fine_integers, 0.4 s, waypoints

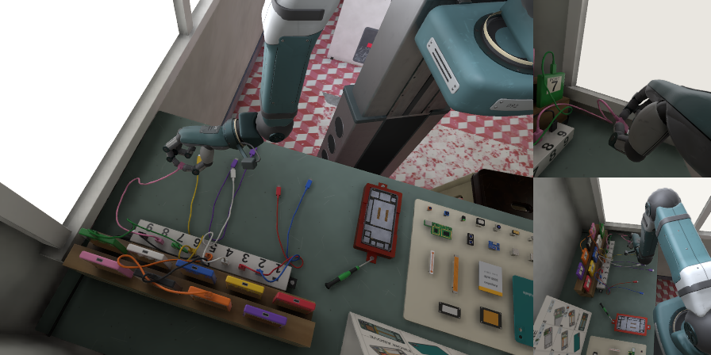R 43 -582 932, 27 -55 -79, -49 -78 38, 2, tips 18 34 106, 18 57 108, 7 45 63. Base. Camera 414 -503 1599, -43 15 -89, 18 98 7
4312,-58176,93192,25060,-5656,5597,182,1842,3411,10622,1843,5675,10819,663,4512,6289,0,0,0

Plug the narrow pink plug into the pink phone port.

7756,-58410,95441,23625,-7259,8962,62,1894,3944,10397,1949,5094,10522,661,4515,6347,-8,0,-3
